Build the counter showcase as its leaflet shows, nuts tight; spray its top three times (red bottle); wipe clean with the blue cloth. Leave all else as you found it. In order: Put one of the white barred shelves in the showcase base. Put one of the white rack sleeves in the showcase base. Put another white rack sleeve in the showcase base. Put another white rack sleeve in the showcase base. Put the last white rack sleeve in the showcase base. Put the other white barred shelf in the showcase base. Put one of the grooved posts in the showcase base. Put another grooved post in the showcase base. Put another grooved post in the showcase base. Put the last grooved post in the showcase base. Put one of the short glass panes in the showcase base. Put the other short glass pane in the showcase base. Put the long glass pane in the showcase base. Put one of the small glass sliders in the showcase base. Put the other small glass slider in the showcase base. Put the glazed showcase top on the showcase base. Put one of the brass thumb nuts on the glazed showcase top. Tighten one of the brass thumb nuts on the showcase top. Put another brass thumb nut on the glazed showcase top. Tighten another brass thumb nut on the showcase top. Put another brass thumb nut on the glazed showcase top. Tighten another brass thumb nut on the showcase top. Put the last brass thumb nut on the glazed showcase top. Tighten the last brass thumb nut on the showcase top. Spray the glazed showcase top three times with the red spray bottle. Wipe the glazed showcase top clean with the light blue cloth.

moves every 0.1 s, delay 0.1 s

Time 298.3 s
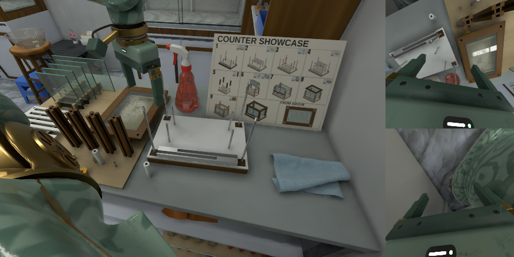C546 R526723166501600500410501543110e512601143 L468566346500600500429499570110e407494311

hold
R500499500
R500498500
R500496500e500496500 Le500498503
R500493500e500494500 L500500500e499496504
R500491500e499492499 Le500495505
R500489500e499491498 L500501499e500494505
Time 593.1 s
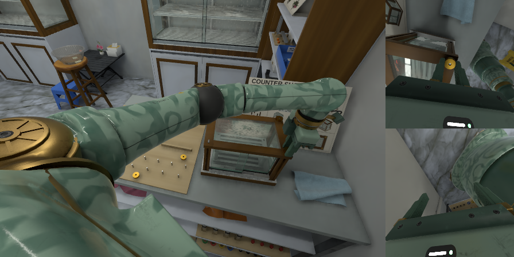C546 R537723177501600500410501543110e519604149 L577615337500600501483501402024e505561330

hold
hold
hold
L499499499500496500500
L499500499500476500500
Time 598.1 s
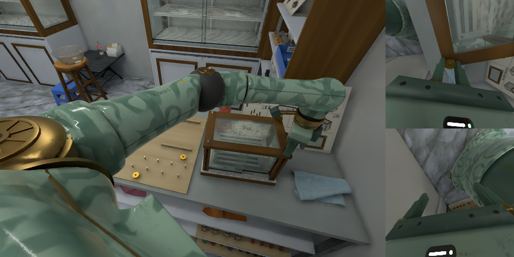C546 R537723178501600500410501543110e518604149 L577615336501600499565500576024e505554332

L498500502500554501500
L499500502501554501500e501503499
L499500502501555501500
L499500502501555501500
L500500502500555501500
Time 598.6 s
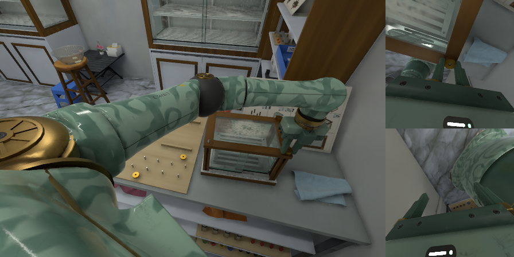C546 R537723177501600500410501543110e518604149 L577615336500600499598500481024e505557331

L500500502500555501500
L500500502501555500500
L501500502501555500500
L501500501500555500500e501502498
L501500501500551500500
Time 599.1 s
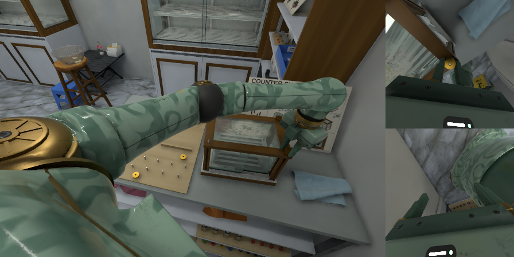C546 R537723177501600500410501543110e519604149 L577615337500600500521500402024e505561330

L501500500500532500500
hold
hold
hold
L501500500500500500512
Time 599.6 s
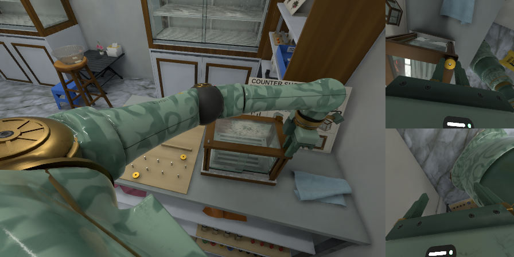C546 R537723178501600500410501543110e519604149 L577615337500600501483500402024e505562330

hold
hold
hold
L500500499500487500500
L500500500500465500500
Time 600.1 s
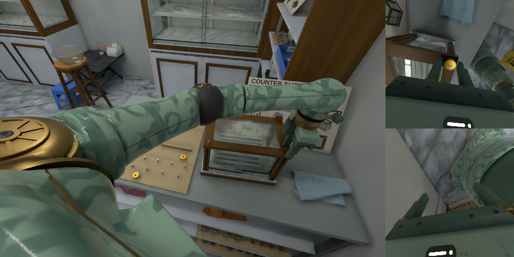C546 R537723177501600500410501543110e519604149 L577615337500600500485500401036e505562330

L500499500501450500500
L500499500501445500500
L500500499500445499500
L500500500500445499500e500493503
L500499500500445500500
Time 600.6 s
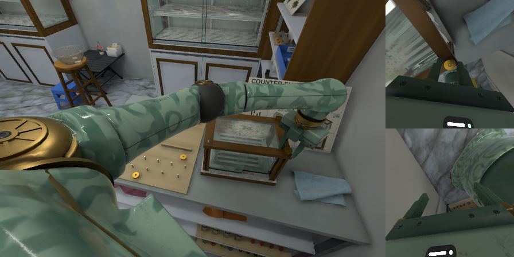C546 R537723177501600500410501543110e519604149 L577615337500600500565500424036e505560330

L499499500500445500500
L500499500501445500500
L500499500501445500500
L500500499500445500500
L500500500500445499500e500491503
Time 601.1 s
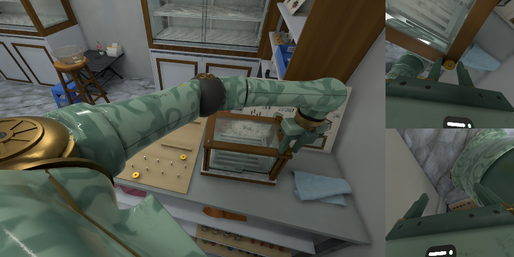C546 R537723177501600500410501543110e519604149 L577615337500600500595500530036e505556331

L500499500500445499500
L499499500500445500500
L499499500500445500500
L500500500500446500500
L500500501500446499500
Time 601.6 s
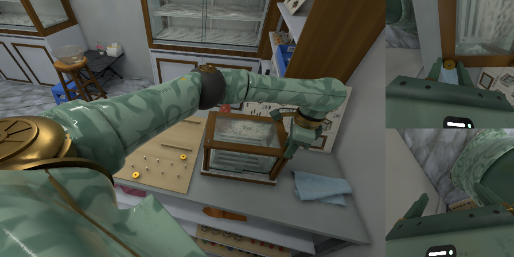C546 R537723177501600500410501543110e518604148 L577615336500600500531500595036e505552332

L500499501500445499500
L500499500500445500500e500490500
L500499500500445500500
L500499500500445499500
L500499500500445499500
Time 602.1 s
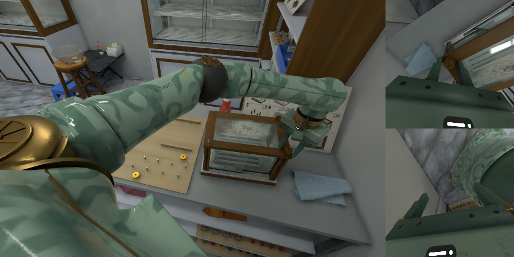C546 R537723177501600500410501543110e518604148 L577615337500600500433500574036e505548332

L499500500500445500500
L500499500500445500500e504489497
L500499500500445499500
L500499500500446499500
L500500500500458500481
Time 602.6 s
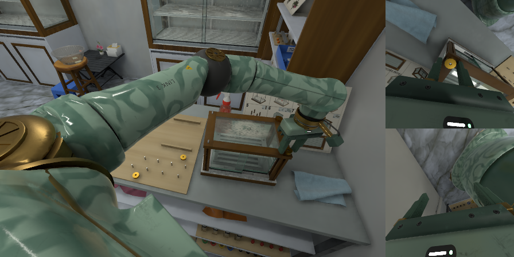C546 R537723178501600500410501543110e519605149 L577616337500600501406501467036e507543332

L500499500500480500500
hold
hold
L501499501500513499492
L501499501500535499500
